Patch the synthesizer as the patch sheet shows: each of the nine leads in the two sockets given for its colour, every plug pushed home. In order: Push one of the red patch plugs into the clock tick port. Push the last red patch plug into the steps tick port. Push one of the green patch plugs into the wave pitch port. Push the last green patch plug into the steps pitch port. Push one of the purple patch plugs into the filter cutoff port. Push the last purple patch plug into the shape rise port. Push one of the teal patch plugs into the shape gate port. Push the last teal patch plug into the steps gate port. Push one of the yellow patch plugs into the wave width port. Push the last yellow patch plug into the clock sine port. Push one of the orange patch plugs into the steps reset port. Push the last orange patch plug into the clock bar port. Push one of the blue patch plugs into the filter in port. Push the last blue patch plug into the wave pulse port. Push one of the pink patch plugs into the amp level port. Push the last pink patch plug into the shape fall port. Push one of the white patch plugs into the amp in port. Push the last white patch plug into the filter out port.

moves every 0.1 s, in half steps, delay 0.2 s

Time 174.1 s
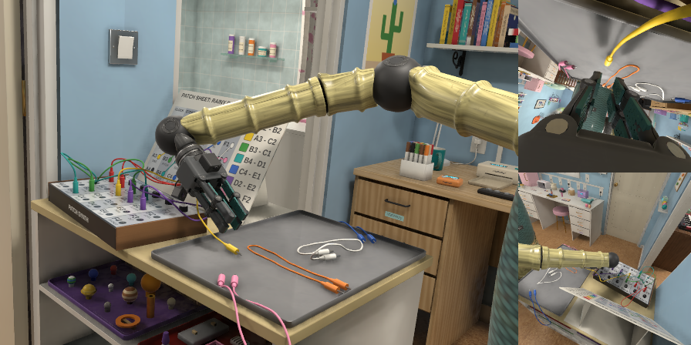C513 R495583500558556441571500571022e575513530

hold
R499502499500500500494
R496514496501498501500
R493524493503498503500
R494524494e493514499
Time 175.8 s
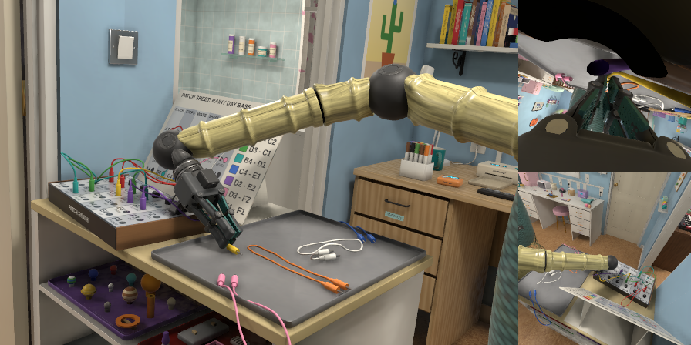C513 R494590499558557442570500571006e573518530

hold
R499464501503500503500
R497426503506498506500
R492382503514498514500e523416497
R483360509521498521500e527402493
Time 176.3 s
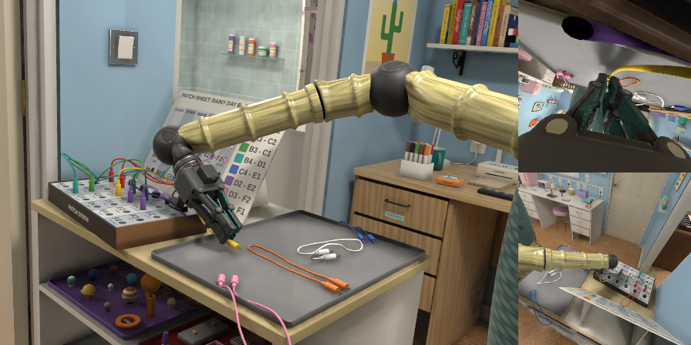C513 R494585499558559443570500571006e574516530

R461362526526498528500e518398479
R435384540530496532500e498414465
R406426556534496536500e475442456
R388464569539496541500e460466455
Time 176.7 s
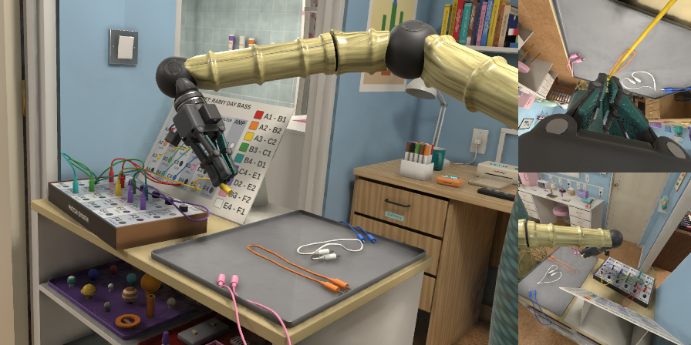C513 R488558503547576455569501573006e579496527

R379496578539494543500e457486458
R375506582542494546500e460494464
R384512576540496545500e467498471
R395512571536496541500e473504476
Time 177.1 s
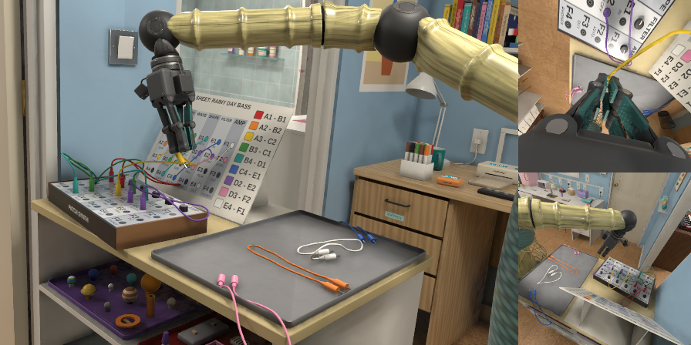C513 R464551518523595479566501575006e571488518

R424510552526498531500e484506487
R452508532517498520500
R478504514509498511500
R493502504
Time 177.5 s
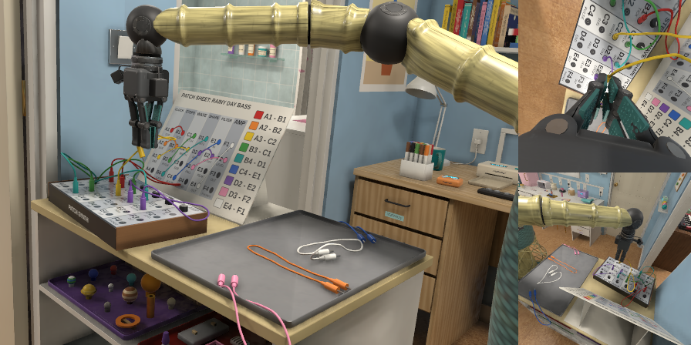C513 R444552531499600501564500577006e564489512

hold
hold
hold
hold
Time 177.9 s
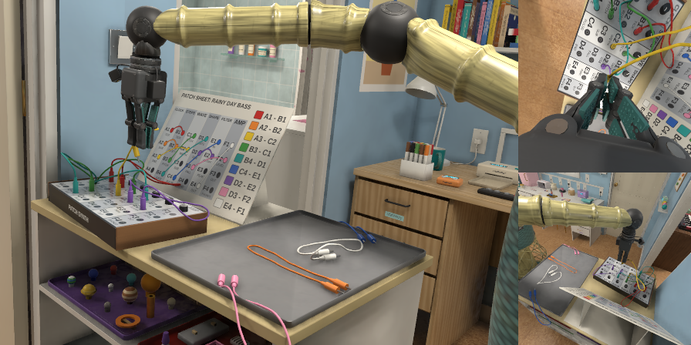C513 R443553532496600503563500577006e564489512

hold
hold
hold
hold
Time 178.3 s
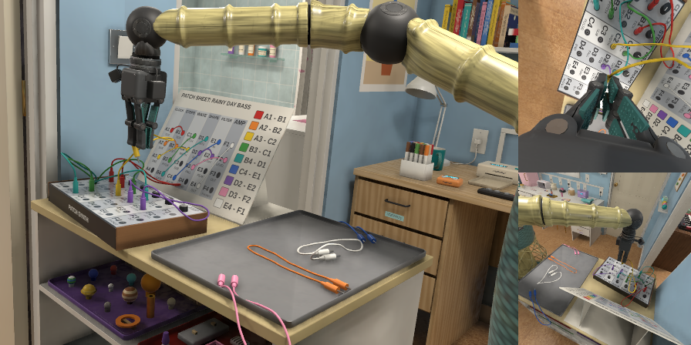C513 R443553532496600503563500577006e564489512

hold
hold
hold
hold
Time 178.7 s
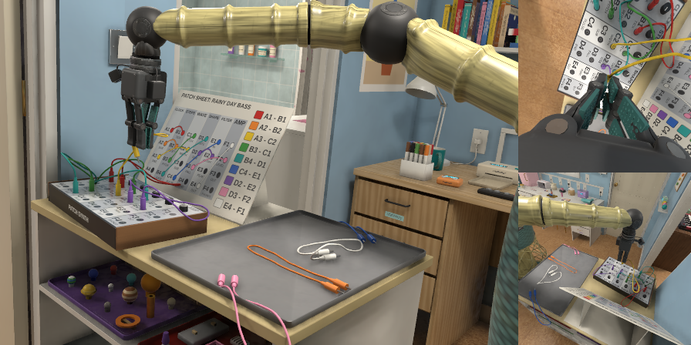C513 R443553532496600503563500577006e564489512

R503500503
R504500504500502500500 B500500502
R504498504 B500500504
R504498504 B500500506
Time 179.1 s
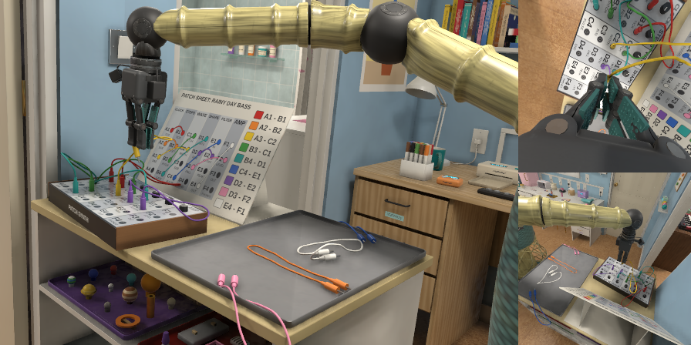C513 R443553533496600503563500577006e564489512

R506500508 B500500508
R511500514500502500500 B500500509
R516500518500504500500 B500500511
R521498521500504500500 B500500512
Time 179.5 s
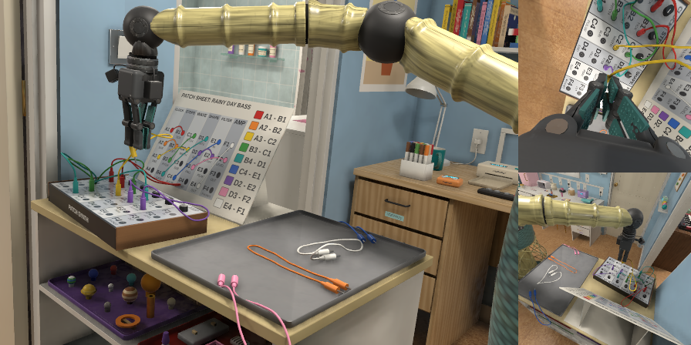C513 R441553531496600503563500578006e562489512

R523498525501504499500 B500500513
R526498531500504500500e526498522 B500500515
R530500532500506500500e527500527 B500500517
R532502536500506500500 B500500518
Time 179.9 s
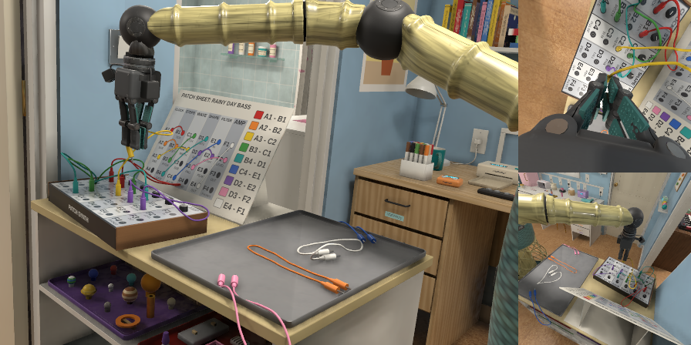C513 R440553529496600503562500578006e561487513

R536500541500506500500 B500500519
R539498543500508500500 B500500519
R543498548500508500500 B500500520
R544498549499508499500e540496533 B500500522
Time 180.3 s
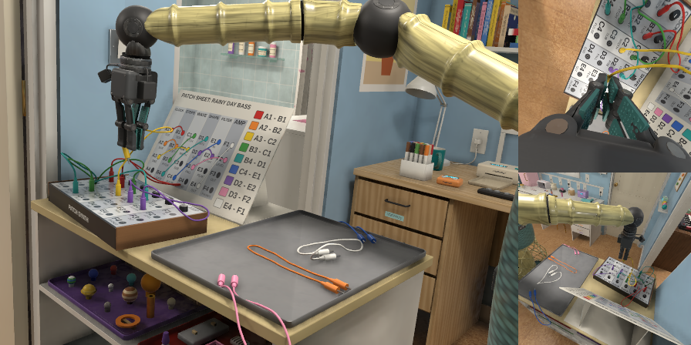C513 R439553528495600503562500579006e560486516

R543498550499508499500e540498533 B500500523
R546500553501508499500e544494532 B500500523
R550500557501510499500e546494533 B500500523
R552498559500510500500e549494536 B500500524
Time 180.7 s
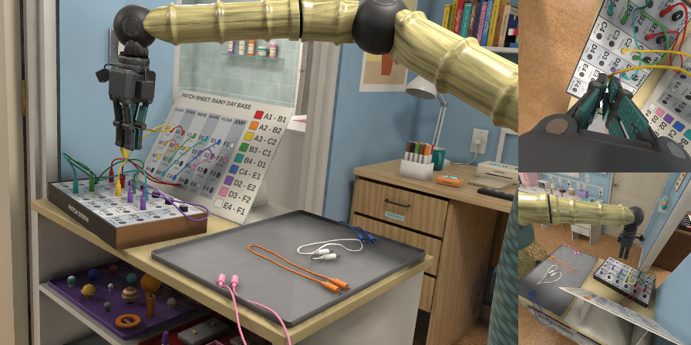C513 R438553527496600503561501579006e560485519

R552498559500508500500e549492536 B500500525
R552500559500508500500e550492535 B500500525
R554498562500510500500e550492535 B500500525
R556498563499512499500e551496536 B500500525
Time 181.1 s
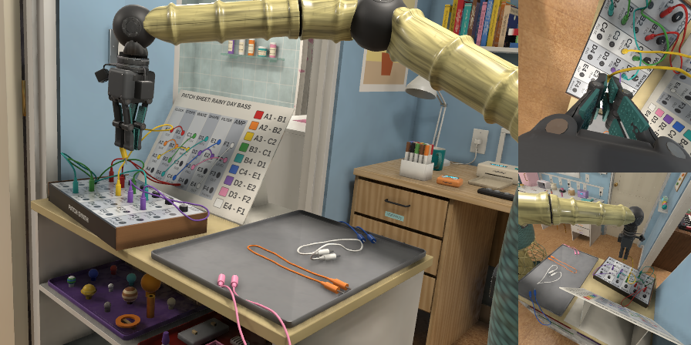C513 R437553527495600503561500579006e559483522

R554498562500510497500e548496533 B500500524
R553500563501510499500e550496535 B500500524
R554498562500510500500e554496536 B500500524
R553498560500510500500e553498535 B500500523
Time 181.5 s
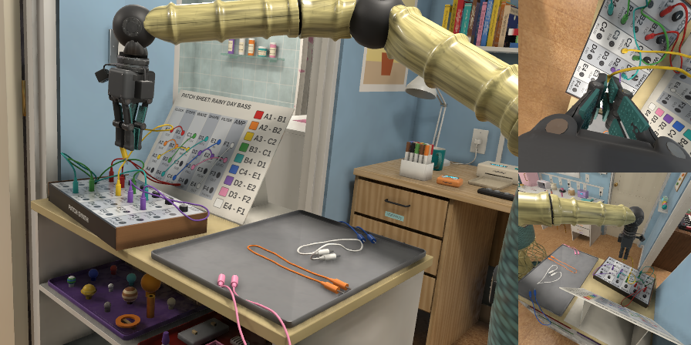C513 R438553527496600503561500579006e559482526

R553498560500510500500 B500500523
R552500559501510499500 B500500522
R552498556501508499500 B500500521
R550498555500508500500e547502532 B500500521
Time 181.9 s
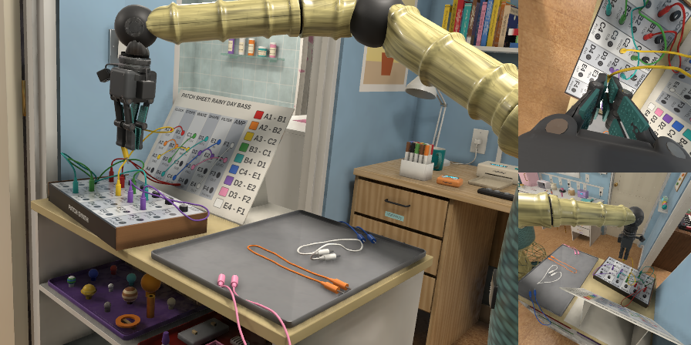C513 R438553528495600503562501579006e560481529

R546498553500508500500e547506532 B500500519
R544500552499508499500e543504528 B500500518
R543500548499508499500e541502526 B500500517
R542498543501508499500e540502525 B500500516
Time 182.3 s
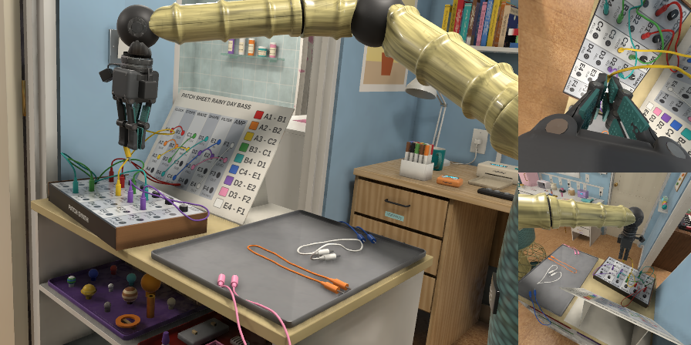C513 R439553529495600503562500579006e561481532

R537498542501508499500 B500500514
R534498539500506500500 B500500512
R532500536500506500500 B500500511
R529498531500506500500 B500500510
